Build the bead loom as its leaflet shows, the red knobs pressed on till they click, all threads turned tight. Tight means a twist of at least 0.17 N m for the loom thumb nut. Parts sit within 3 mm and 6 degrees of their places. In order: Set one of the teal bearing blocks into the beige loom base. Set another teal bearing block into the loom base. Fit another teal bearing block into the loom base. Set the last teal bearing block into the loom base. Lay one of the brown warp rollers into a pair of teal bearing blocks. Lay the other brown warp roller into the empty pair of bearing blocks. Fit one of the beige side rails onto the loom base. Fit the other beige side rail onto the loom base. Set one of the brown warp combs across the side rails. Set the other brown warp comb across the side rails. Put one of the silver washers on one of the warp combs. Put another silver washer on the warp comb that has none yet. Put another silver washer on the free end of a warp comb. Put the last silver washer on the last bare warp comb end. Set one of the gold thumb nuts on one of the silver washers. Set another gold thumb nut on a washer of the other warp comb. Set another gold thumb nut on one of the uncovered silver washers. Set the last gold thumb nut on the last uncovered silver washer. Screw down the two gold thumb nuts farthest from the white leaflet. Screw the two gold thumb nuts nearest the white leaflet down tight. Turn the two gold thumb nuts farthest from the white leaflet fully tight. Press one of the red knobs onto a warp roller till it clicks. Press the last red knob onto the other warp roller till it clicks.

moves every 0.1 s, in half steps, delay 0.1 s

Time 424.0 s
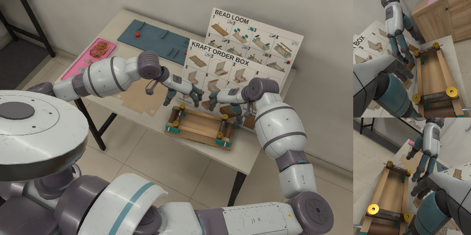C558 R537785433501600500417500556109t522493653i533619655m509624654e576728311 L491786447500600500400500498110t521509653i533381654m509376654e355754432

R501502502500490500500t499510500i500490500m500489500 L500504500500492500500t500493500i500510500m500511500
R500504500500490500500t500510500i500490500m500489500 L500504500501494502500i500510500m500511500
R500504500499490498500t500510500i500490500m500489500 L500504500500494500500t500498498i500511500m500511500
R500504500499490498500t500511500i500489500m500490500 L500502500500492500500t500494500i500511500m500510500
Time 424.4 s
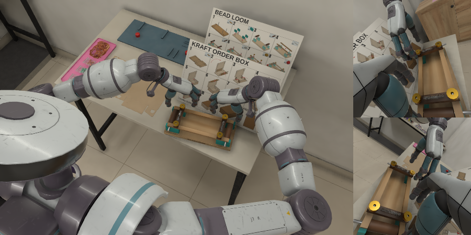C558 R537785433501600500413500550082t521506653i534606655m509610654e575729313 L491787447500600501400500493085t522498653i533394654m509390654e355755432

R500504500500490500500t500511500i500489500m500490500e500496509 L500502500500492500500t500491500i500511500m500510500
R500504500500488500500t500511500i500489500m500490500 L499502498500494500500t500490500i500510500m500511500
R500504500500488500500t500510500i500490500m500489500 L499504498500494500500t500489500i500510500m500511500
R500504500500490500500t500509500i500495500m500489500 L499504498500492500500t500489500i500510500m500511500
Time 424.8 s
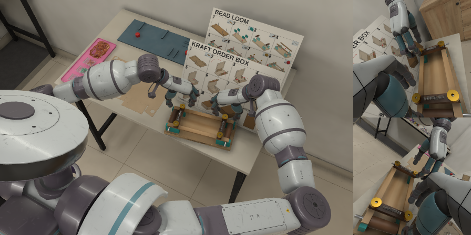C558 R537786433501600500410501543055t521519653i534592655m509596654e575728315 L491787447500600501401500488063t522489653i533408654m509404654e354756431

R502504499500490500500t500509500i500495500m500490500 L501504497500492500500t500489500i500504500m500510500
R500504500500488500500t500509500i500495500m500496500 L502504499500494500500t500489500i500503500m500505500
R500504500500488500500t500503500i500496500m500497500 L500502500500494500500t500489500m500503500
R501506502500486500500t500503500m500498500 L500504500500492500500t500499500
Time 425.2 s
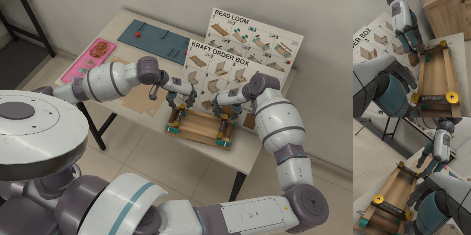C558 R537787433501600501407501537035t521529653i534585655m509584654e574729317 L490788447500600501401500483041t522477653i533416654m509416654e354757430

R500508500500482500500t500504499i500497499m500497499 L500506500500488500500t500494499i500505499m500505499
R498508501500480500500t500501500i500500499m500499500 L500506500500488500500t500498500i500501500m500501500
R500508500500480500500t500502500i500499500m500499500 L500508500501488502500t500496500i500499500m500499500
R501508502499482498500t501508498i499497499m500497499 L499508498501488502500t500494499i500501500m500501500
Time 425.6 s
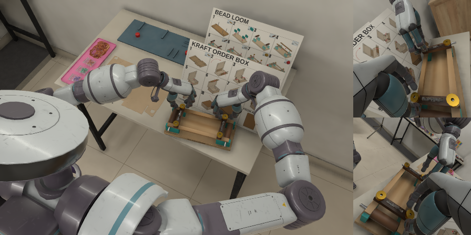C558 R537789433501600501403500524027t521534653i534581654m509582654e573730320 L491789447500600500403500475028t522469653i533420654m509420654e354758429

R501508502499482498500t500500501i500501500m500501500 L501508497500486500500t500499500i500499500m500499500
R500506500500484500500t500497501i500502501 L500506500500486500500t500498500i500501500m500501500
R500506500500486500500m500502501 L500506500500488500500t500501501i500498501m500498501
L500506500502490499500
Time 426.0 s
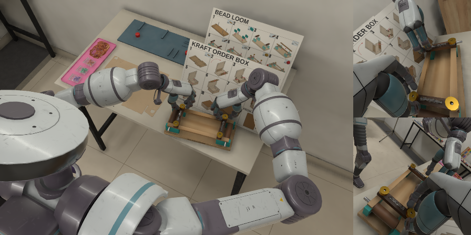C558 R537790433501600501401501513024t522536653i533581654m509581654e572730324 L490790447500600500405500468026t522466653i533419654m509419654e355760427

L500506500500490500500i500499500m500499500
L500504500500494500500
hold
hold
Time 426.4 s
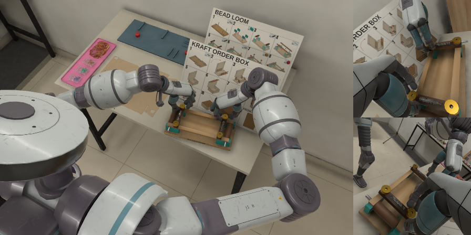C558 R537790433501600501400501508029t521533654i534582655m509583654e571730325 L491791447500600500408500460028t522466653i533418655m509418654e355762426

hold
Rt500505500i500496500m500497500 Lt500496500i500503500m500503500
Rt500507500i500494500m500495500 Lt500494500i500505500m500505500
Ri500494500m500495500 Li500505500m500505500
Rt500505500i500498500m500495500 Lt500495500i500505500m500505500
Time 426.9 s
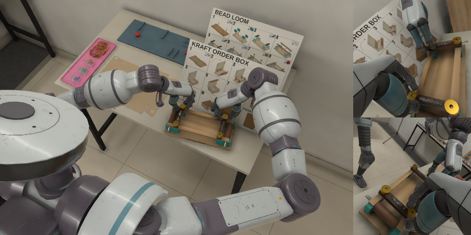C558 R537790433501600501400501508020t522539654i534578655m509579654e571730325 L491792447500600501408500461020t522462654i533421655m509421654e355762426

Rt500501499i500497499m500499500 Lt500499499i500501500m500500499
Rt501509497i499494498m500497498 Lt500491497i499504498m500503498
Rt501516495i499491497m500494497 Lt501483494i499508497m499506497
Ri499491497 Lt502478493i499510497m499509497
hold
Rm499494498
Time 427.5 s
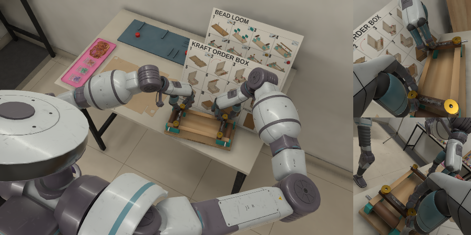C558 R537791433501600501400501509015t522541653i534576655m509577654e571730325 L490792447500600501408500461015t522459653i534424654m508425653e355762426

Li498509497
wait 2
R498500492500504500500 L502500499500504500500
R495500482500510500500 L502500499500510500500
R494500476500512500500t502516495m500493497 L503498496500512500500
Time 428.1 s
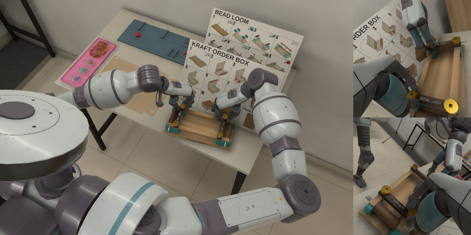C558 R537791432501600501400501509015t521541653i534575654m508577654e572730324 L490792447500600500408500461014t522459653i534424654m508425653e355762426

R492498472500512500500t504518494i498493498m500492497e513492464 L502498495500512500500
R492498472500512500500t504521493i498492497m500491496 L502500495500512500500
R492500472500512500500i498491497 L502500495500512500500
R490500473500512500500t503518494i498492498m500492497 L500500496500512500500
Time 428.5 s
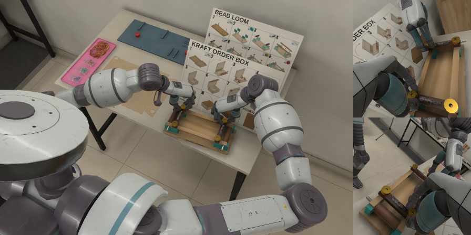C558 R536791427502600501402502519014t521541653i534574654m508576654e574729317 L491792446500600501404500470014t522459653i534424654m508425654e355760427

R491498475498512501500t502514496i499494499m500494498 L500500496500512500500t501485496i499507498m500506498
R493500483t501505498i500498499m500498499 L501500497500508500500t500495498i499502499m500502499
Rt501500500i500500499m500500499 Lt500501500i499500500m500500499
Rt501500500i500501500m500501500 Li500499500m500499500
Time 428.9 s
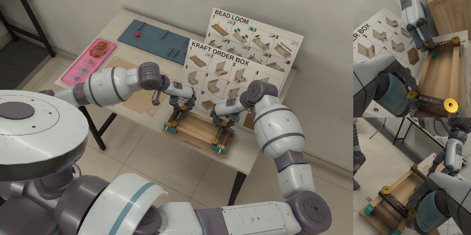C558 R535791424502600501403502525016t521540653i534575654m508577654e575729311 L491792445500600501403500477016t522460653i534423654m508424654e355759428

Rt501500500i500501500m500501500 Lt500501500
Rt500500499i500501500m500501500 Li500499500m500499500
Rt500498500i500503500m500503500 Lt500502500i500497500m500497500
Rt500495500i500506500m500505500 Lt500504500i500496500m500496500
Rm501505500 Lt500503500
Rm501502500 Lt500502500i500499500
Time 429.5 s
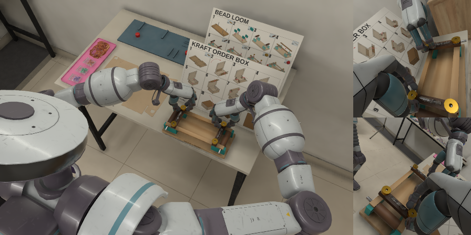C558 R535791423502600500403501525023t521536653i534579654m508581654e575729311 L491792445500600501403500477023t522463653i534419654m508420654e355759428

Lt500501500
Rm500499500 Lt500501500m501499500
Lt500501500
R501500502501500502500t501501500
Rt501503500
R502500504501498502500t501508499i499498500m500498500 L503498501498498501500
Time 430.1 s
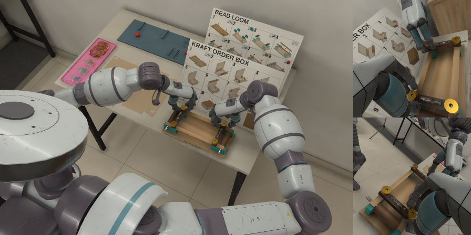C558 R535791424501600501403501525028t521534653i534582654m509582654e575729311 L491792445500600501403500477027t521466653i534418654m509418654e355759428

Rt500501500i500501500m500500501
Rt500497500i500500501
L498502501
hold
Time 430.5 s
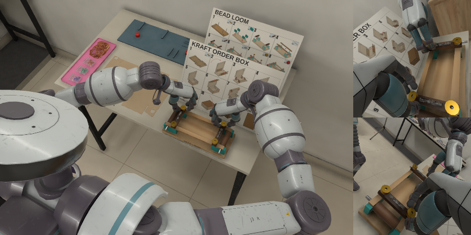C558 R535791424500600501403500524025t522537653i534582654m509582655e575730312 L492791445499600500403499476027t521466653i534418654m509418654e355759428

hold
hold
Rt500502501i500495500m500496500 Lt500497500i500503500m500502500
Rt500504501i500493500m500494500 Lt500496500i500505500m500504500
Rt500504500i500493499m500494499
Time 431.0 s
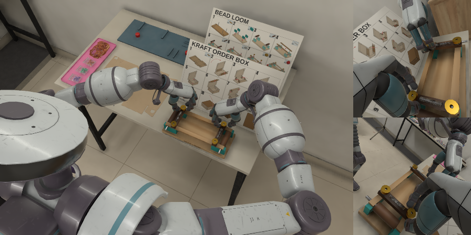C558 R535791424501600501403500524026t521534653i534580655m509581655e575730312 L491792445499600500403499476026t522465653i534419654m509418654e355759428

Rt500506499i500498499m500495499 Lt500497500i500505500m500504500
Rt500502499i499496499m500499499 Lt500497500i499500500m500504500
Rt501510497i499493498m500496498 Lt500502501m500504501
Rt501516496i498489497m499493497 Lt500497499i499504499m500501500
Rt501516496m499492497 Lt501488497i499508498m499503498
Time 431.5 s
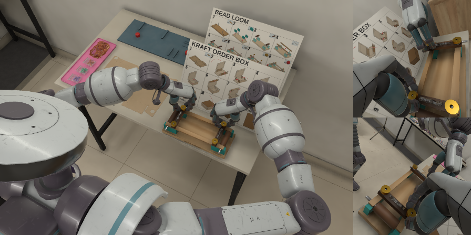C558 R535791424500600501403500524016t522540653i534576655m509576654e575730312 L492792445499600500403499476019t522463654i533422655m509424655e355759428

R500500500t501514496m500493497 Lm499504497
Rt501515495i498489496m500493497 Lt501487496i499508498m500505498
R500500500500508500500t501513496i498490497m500494498 L500500500500508500500t501487496m500505498
R500500500500522500500 L500498500500522500500t501485496i499509498m500506498
R500500500500536500500 L500498500499536498500
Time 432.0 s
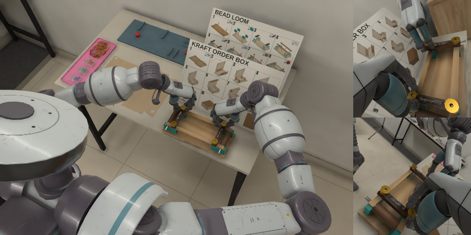C558 R535791424501600501404500528015t521540653i534575655m509575654e575730311 L491792445499600500402499480015t522460653i534424655m509425654e355759428

R500500500500544500500 L500498500499544498500t501486496
R500500500501548502500t502516495m500493497 L500498500500548500500
R500500500501550502500t502514496i499491497m500494497e511488453 L501498502500550500500t501484495i498510496m500507497
R499500498503550501500 L501498502500550500500t501482494i498511496m500508497
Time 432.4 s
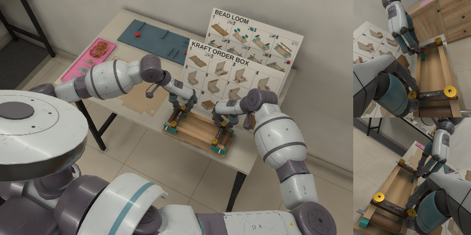C558 R535791424500600500417500556015t521540653i534575655m509575654e577729304 L491792445500600501401500511015t522460653i534424655m509425654e356755432

R499500498502548499500 L501498502499550498500t502480493i498512496m499509496
R499500498500546500500t503515495 L500498500500548500500
R500500500500544500500t503517495i498490497m499492497 L500498500500544500500
R500500500503542501500t504520494m499491497 L500498500500540500500
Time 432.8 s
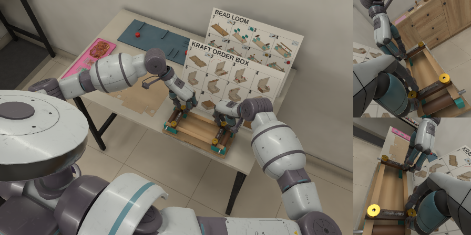C558 R535791424501600500438500578015t520540653i535574655m509575654e578727296 L491792445501600501409500541014t522459653i535425655m508425654e360751435

R499500498503540501500t504521493i497489496m499491496 L500498500498538501500
R499500498500530500500t503515496i498492497m500494498 L502496499498530501500t501483495i497510497m500507497e528484515
R498500501500516500500t503514496 L501498502501516502500t500487496i498508497m501505498
R498500501500500500500t501507498i499496499m500497499 L500498500501500502500t500493498i499504499m500503499
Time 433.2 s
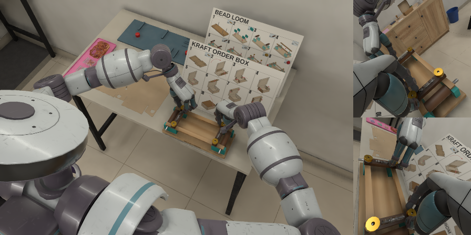C558 R535791424500600501462500593015t521540653i534575655m509575654e578727292 L491792445501600500423501564014t522460653i534425655m508425654e366749438

R499500498500488500500t500501500i500500501m499500500 L500498500500488500500t500499500i501500500m499500500
R499500498500470500500t500500499i500501500 L500498500500470500500t500499500m499500500
R500500500500450500500t500500499m500501500 L497498499500450500500t500500499i500499500m500499500
R501500502500434500500i500501500 L497500499500432500500
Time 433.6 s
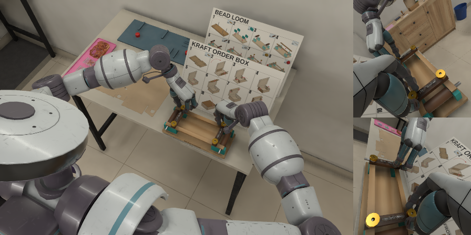C558 R535791424501600501450499587018t521538653i535576655m508576654e579727293 L492792446500600500415500553017t522461653i535424655m508424654e364749438

R501500502500422500500t500499500i500501500m500502500 L497502499500422500500t500501500i499499500m500499500
R501500502499416498500t500496501i500504500m500505500e491504568 L499502498500418500500t501504500i500496499m500496499
R499500503499414498500i500504499 L499502498500414500500i500496499
R501498502498428501500i500504500m500502500 L500500500502428499500t500502500
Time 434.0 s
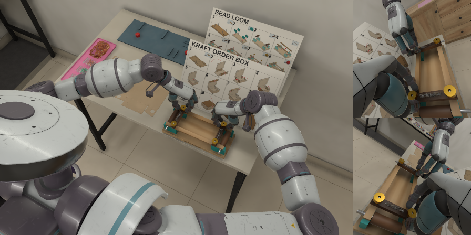C558 R535791424501600502412500548024t521536653i535579655m508580654e577728302 L491792445499600500400499502022t522464653i535421654m508421654e356753433

R500500500498460501500t500499500 L499502498502460499500i499498500
Ri499501500 Lm501499501
Rm501501500 Lt499501501
hold
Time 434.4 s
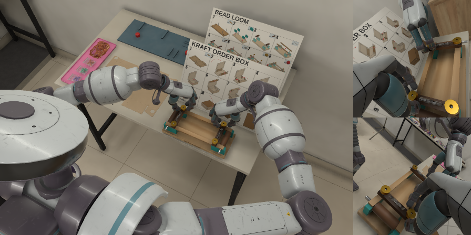C558 R535791424500600502403500524027t521534653i534582655m508581654e576729311 L491791445500600500403500476026t522465653i534418654m508418654e354757430

Rt501503500i500496500m500497500 Lt500498500i500502500m500502500
Rt501505500i500495500m500495500 Lt500494500i500505501m500505500
Ri500495500m500495500 Li500504501m500505500
Rt500504500i500495500m500495500 Lt500495500i500505500m500505500
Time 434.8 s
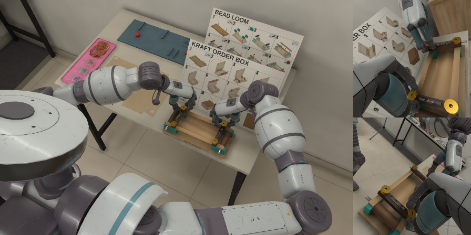C558 R535791424500600502403500525022t521537653i534578655m509579654e575729311 L491792445500600500403500476023t522463653i534420655m509420655e354757430

Rt500502499i500498499m500499499 Lt500498499i500503499m500501499
Rt501511497i499495498m500496498 Lt501490497i499506498m500505498
Rt502519494i498492497m499492496 Lt502482494i498509497m500508496
Rt502520493i498491497m499491496 Lt502481494i498510497m500509496
R500498500500506500500t502520494i498490497m499490496 L501498502500506500500t502483495
R500498500500520500500 L504498503500520500500
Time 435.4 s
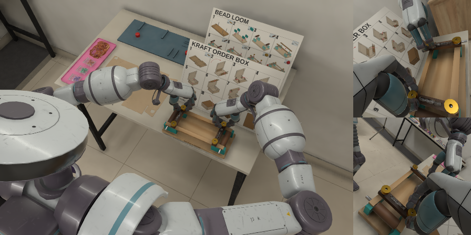C558 R535791424500600501403500525015t521540652i533576654m509576654e575729311 L491792445500600500403500476015t521459653i534424655m509424654e354757430

R500498500500534500500 L504498503500534500500t502482494
R500500500500544500500 L503498501499544498500t501480493i498510497m499508497
R499500498500550500500e512488455 L501498502499550498500t501479493
R499500498501552502500 L500498500500552500500
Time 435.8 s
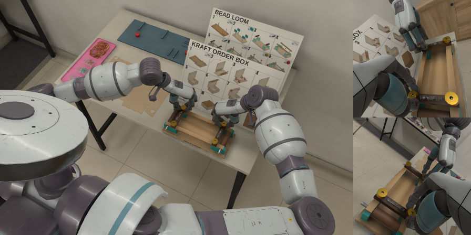C558 R535791424501600501408500540015t521540653i533575654m508575654e577729306 L492792446500600500400500493015t522459653i534424655m509425653e355754432

R499500498501550502500 L502498499500550500500i498511496
R499500498500548500500 L502498499500548500500
R497500499502546499500 L502498499500548500500
R497500499502544499500 L503498501500546500500
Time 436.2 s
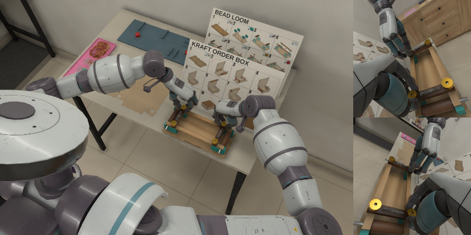C558 R535791424501600500431500573015t521540653i533575654m508575654e579727298 L492792446500600501405500532014t522459653i533424654m508425654e358750436

R499500498501542502500 L502496499498542501500
R499500498501540502500 L502496499498540501500
R498500501502532499500 L502496499500532500500
L502496499500518500500
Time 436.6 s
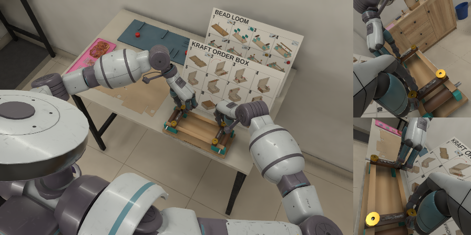C558 R535791424500600500456500590015t521540653i533575654m508575654e579726293 L492792446500600500419500559014t522459653i533424654m508425654e365747438

R499500498500502500500t501511497i499495498m500495498 L500498500500502500500t500488496i499506498m500504498
R499500498500488500500t500501500i500499500m500499500 L500498500500488500500t500499500i500501500m500501500
R500500500500472500500t500499500i500501500m500501500 L499498498500470500500t500501500i500499500m500499500
R500500500500452500500 L499498498498452501500
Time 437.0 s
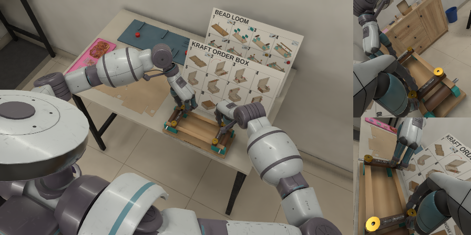C558 R535791424501600501460499592016t521539653i533576654m508576654e579726292 L492792446500600501422500563016t522460653i533423655m508424654e366747439

R500500500500436500500i500501500m500501500 L499500498498434501500t501500500i500499500m500499500
R501500502500424500500t500499500i500501500m500501500 L499500498500424500500i500499500
R501500502500418500500t500497500i500504500m500504500e493504567 L499502498500418500500t501503500i500496500m500496500
R501500502497414499500t500497500i500503500 L499502498500414500500t500503499
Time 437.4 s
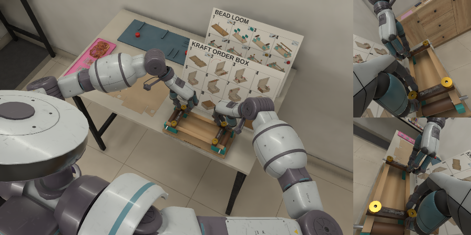C558 R535791423501600502432499573019t521538653i533577655m508577654e578727298 L492792446499600500405500532019t522462653i534422655m508423654e358750436

R501498502497424499500 L499502498502424499500i500498500
R499498503498456501500i500501500 L500500500502456499500t500501500
Ri500501500 L500500500t500501501
R502500499499498498500i500501500m501501500 Lm501499500
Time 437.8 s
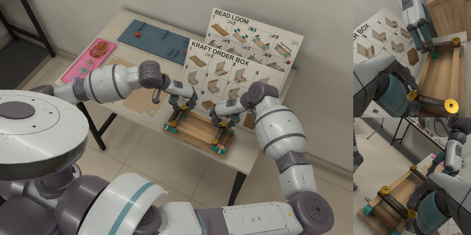C558 R535791424500600502404500527025t521535653i534580655m508581654e576728311 L492792445500600499402500479025t522464652i534418655m508419654e354756431

hold
R500500500
Rt500502500i500497500m500498500 Lt500497500i500503500m500502500
Rt500505500i500495500m500496500 Lt500495500i500505500m500504500
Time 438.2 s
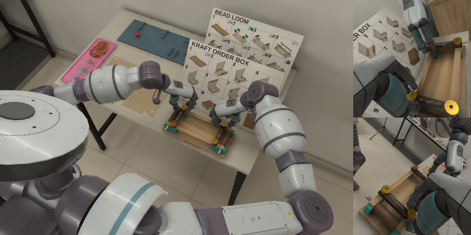C558 R535791424501600502403500524026t521535653i534581655m509582654e576728311 L492791445500600500403500477026t522465653i534418655m509418654e354756431

Ri500495500m500496500 Lt500495500i500505500m500504500
Rt500499500i500495500m500496500 Lt499495500i500505500m500505500
Ri500499500m500496500 Lt499500500i500501500m500505500
Rt501507498i500497499m500498499 Lt500496499i500502499m500501500
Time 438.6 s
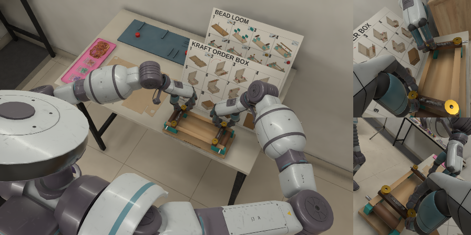C558 R535791424501600501403500525020t521537653i534576655m509577654e576728312 L492791445500600500403500477018t521461654i534423655m509423655e354756431

Rt502516496i499494497m499495497 Lt501488496i499506498m499503498
Rt502519495i499492497m499494497 Lt502480493i498510496m499507496
R500500500500506500500t502515496i499493498 L500500500500506500500t502484495i498508497m500506497
R502498499500520500500t502515496 L502498499502520499500m500505498
R501500497500534500500t502514496i498493498 L503498501502534499500t501486496i499508498
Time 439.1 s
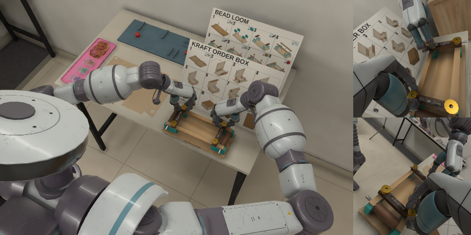C558 R535791424501600501403500526015t521540653i534575654m508575653e576728311 L492792445500600500402500478015t522459653i533424654m509424654e354756431

R501500497500544500500t502513496m500496498 L503498501500544500500
R501500497501550502500t502515495i498491497m500495498 L503498501500548500500t501483495i499510498m500506498
R499500498501552502500t502517495i498490497m500493497e510486454 L502498499499550498500t502481494i498511497m500507497
R499500498501550502500t503519494i498489496m500492497 L502498499499550498500t502479493i498511496m499508497
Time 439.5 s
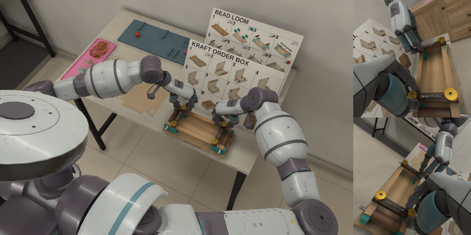C558 R535791424501600501415500552015t521540652i534576654m508575653e578727304 L492792446500600501400500506015t522459653i534424655m509424654e355751434

R499500498500548500500 L503498501498550501500
R499500498500548500500 L503498501498548501500
R499500498502546499500 L501498502500546500500m500507497
R499500498503542501500 L500498500500542500500
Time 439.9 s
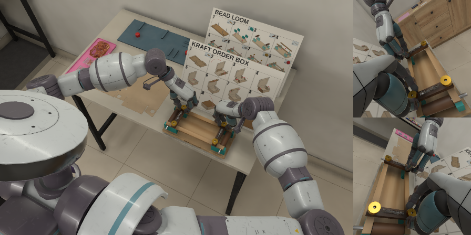C558 R535791423501600500434501575014t520540652i534575654m509575653e579725296 L492792446500600501407500536014t522459653i534424654m508425654e360748437

R500498500503540501500 L502498499500540500500
R500500500500532500500t503518495i498490497m500493498 L502496499500532500500
R500500500500518500500t503513497i498493498m500496499 L502496499500518500500
R500500500500504500500t502508498i499496499m500498499 L500498500499504503500t501487496i499507498m500504498
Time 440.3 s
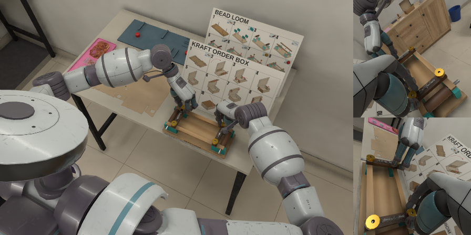C558 R535791423500600501459499591014t520540652i534575654m509575653e579725292 L492792446501600501421500562014t522459653i534424654m508425654e366746439

R500500500500490500500t500502499i500499499m500499499 L500498500499490503500t500498500i500501500m500501500
R500500500500474500500t500500499i500500499m500500499 L500498500500474500500t500501500i500499500m500499500
R500500500500454500500m500501500 L499498498500454500500
R500500500500436500500t500499500i500501500 L497500499500436500500t500500499i500499500
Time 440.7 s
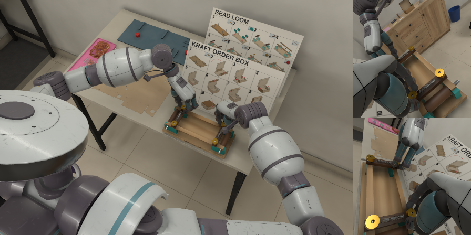C558 R535791423500600501456500590017t521539653i534577654m509576653e579725293 L492792446500600500419500559017t521461653i534423655m508424654e365746439

R500500500500424500500m500501500 L497500499500424500500t501500500i500499500m500499500
R501500502500418500500t499497500i500503500m500503500e493506563 L497502499500418500500t501503500i500496500m500496500
R501498502500414500500m500503500 L499502498500414500500
R501498502499424498500m500503500 L500502500502422499500
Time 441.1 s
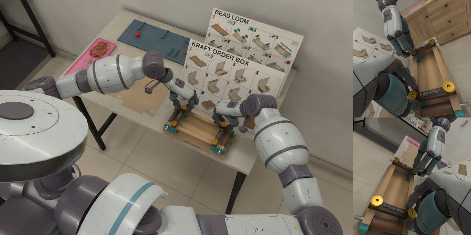C558 R535791423501600501423500564020t521538653i534578654m509577653e578726301 L492792445499600500402499520020t522462653i534421655m508422654e356750435

R498500501497454499500t501499500 L502500499502452499500t500502500
R498500501497482499500i500501501m500501501
R500500500t501499501m500501501 L500498500502498499500
Lm501499500
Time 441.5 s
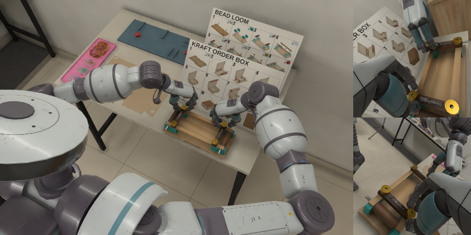C558 R535791424500600502403500525025t521535652i534581654m509581654e576727311 L492791445499600500403499477026t522465653i534418655m508419654e354754432

Rt500501501i500497500m500498500 Lt500498500i500503500m501501500
Rt500505500i500494500m500495500 L500500500t500495500i500505500m500504500
Rt500506500i500494500 Li500505500
Rt500506500i500495500m500495500 Lt499496500m500504500
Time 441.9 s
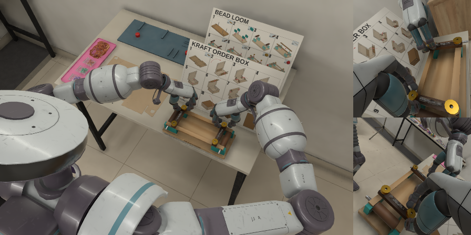C558 R535791424500600501403500525022t521536653i534578655m509579654e576727311 L492791445500600500403500477022t522463653i534421655m509420654e354755432

Rt501504499i499496499m500499500 Lt499501500i499500499m500504500
Rt501511496i498493497m500497498 Lt500496499i499504499m500501500
Rt502517494i498490496m500494496 Lt501488497i499508498m500504498
Rt502518494m500493496 Lt502484496i499509498m500505497
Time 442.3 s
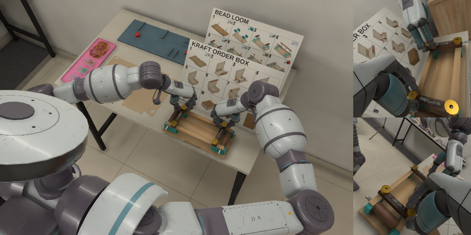C558 R535791423500600501403500525016t521539653i534576655m509575654e576727311 L492792445500600500403500477017t521461653i534423655m509424654e354755432

R500498500500506500500i498490497m500494498 L500500500500504500500
R499498498500520500500t502514496i498491497m500495498 L503500501500518500500i498509498m499506498
R499498498500534500500 L503498501500534500500
R499500498500542500500t502515496e512490458 L503498501500544500500t501483495i498509497m500506498
